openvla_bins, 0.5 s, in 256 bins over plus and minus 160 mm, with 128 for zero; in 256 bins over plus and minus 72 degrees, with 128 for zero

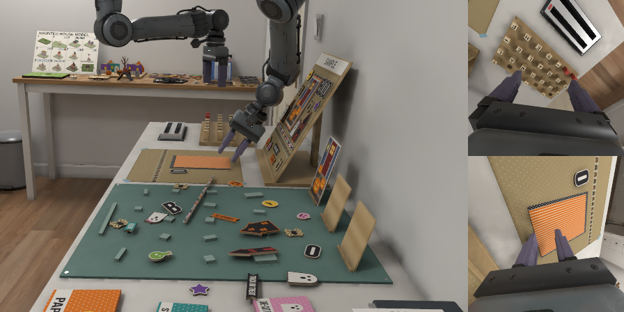R -17 -8 1356, -56 80 22, -82 -53 -19, 36. L -69 -262 1641, -4 96 29, -53 -27 81, 94. Base. Camera 1214, 4 -96 -29

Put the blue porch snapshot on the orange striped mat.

129 109 122 128 128 128 149 128 128 128 128 128 128 255 128 128 128
